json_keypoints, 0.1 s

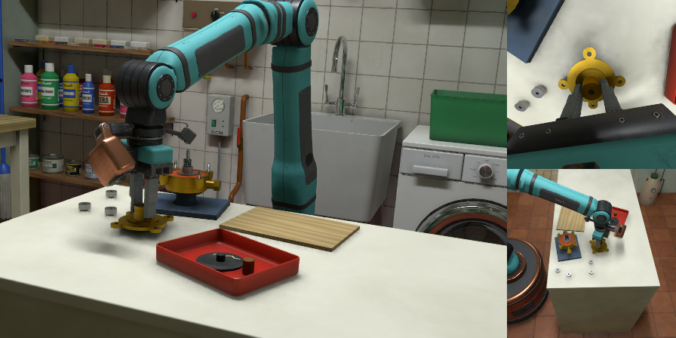R 698 26 41, 0 0 -100, 22 98 0, 32. Camera 1495 763 351, -83 -52 -21, -54 84 6
{"arm": {"points": [697.5, 26.3, 161.2, 691.9, 0.6, 41.3, 703.2, 51.2, 41.1]}}

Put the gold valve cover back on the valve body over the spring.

{"arm": {"points": [693.2, 26.5, 221.0, 691.1, 16.4, 101.0, 695.5, 35.9, 101.0]}}
